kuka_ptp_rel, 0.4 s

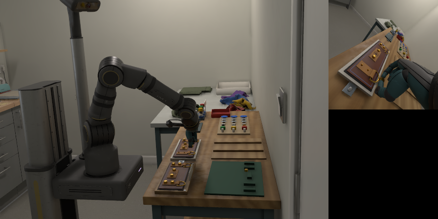R joints 52 24 67 120 21 40 -88, 395 156 52, 1 0 -100, 10 99 0, 3, tips 15 27 90, 16 49 92, 5 37 58. Torso joints 525. Base. Camera 585 -1309 546, -19 96 -22, 98 19 -6

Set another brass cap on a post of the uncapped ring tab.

PTP_REL {A1 0.08, A2 0.32, A3 2.28, A4 5.32, A5 1.22, A6 -4.53, A7 -2.06}
GRIP(0.4)
